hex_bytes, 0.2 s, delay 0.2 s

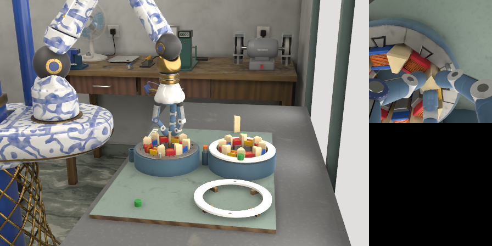R -46 435 1259, 0 100 1, 94 -1 35, 12, tips 0 -14 147, 13 7 147, -11 7 146. Base. Camera 528, 0 31 95, 100 1 0

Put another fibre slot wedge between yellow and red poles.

83286872580180081BDE58007E97FE81480B7FF7DD8187FC800800800
